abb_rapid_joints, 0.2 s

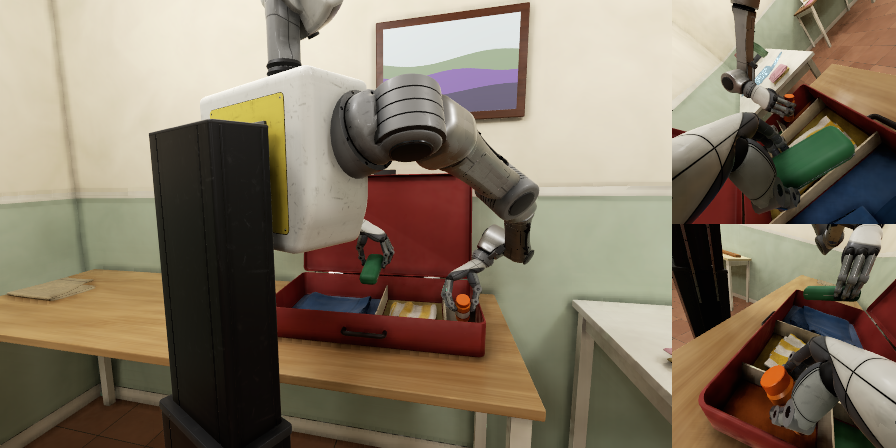R joints 73 20 -125 31 -16 80 71, 610 -110 105, -29 -19 -94, -46 89 -4, 33, tips 14 24 134, 25 71 135, 7 74 135, -11 74 131. L joints 27 49 -41 127 52 -66 -5, 539 160 212, 12 5 -99, -40 91 0, 49, tips 13 -16 134, 25 -82 136, 7 -82 136, -11 -82 131. Torso joints 883. Base. Camera -393 -532 509, 73 67 -14, 67 -74 -2
T_ROB_R: MoveAbsJ [73.0,20.2,-125.0,30.6,-16.3,79.8,71.0], vmax, fine, tool0;
T_ROB_R: g_MoveTo 32.8;
T_ROB_R: Set_thumb [14.2,23.9,133.5];
T_ROB_R: Set_index [24.8,71.3,134.9];
T_ROB_R: Set_middle [6.8,74.4,135.4];
T_ROB_R: Set_ring [-11.0,74.0,131.0];
T_ROB_L: MoveAbsJ [26.8,49.4,-40.8,127.0,51.6,-65.9,-4.9], vmax, fine, tool0;
T_ROB_L: g_MoveTo 49.5;
T_ROB_L: Set_thumb [12.9,-16.3,134.0];
T_ROB_L: Set_index [24.9,-81.9,135.7];
T_ROB_L: Set_middle [6.6,-82.0,135.6];
T_ROB_L: Set_ring [-10.9,-82.1,131.2];
Set_torso [883.2];
Set_base [0.0,0.0,0.0];

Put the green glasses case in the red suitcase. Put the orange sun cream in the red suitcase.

T_ROB_R: MoveAbsJ [72.2,19.2,-125.3,28.4,-16.0,80.6,70.5], vmax, fine, tool0;
T_ROB_R: g_MoveTo 18.0;
T_ROB_R: Set_thumb [7.3,49.0,126.5];
T_ROB_R: Set_index [23.7,61.3,132.0];
T_ROB_R: Set_middle [6.7,66.4,133.3];
T_ROB_R: Set_ring [-10.8,69.3,129.6];
T_ROB_L: MoveAbsJ [26.9,49.4,-40.8,127.0,51.7,-65.9,-4.9], vmax, fine, tool0;
T_ROB_L: g_MoveTo 34.9;
T_ROB_L: Set_thumb [13.0,-44.2,128.0];
T_ROB_L: Set_index [23.8,-67.8,133.3];
T_ROB_L: Set_middle [6.6,-72.3,133.3];
T_ROB_L: Set_ring [-10.4,-79.0,131.2];
Set_base [0.0,-0.2,0.0];
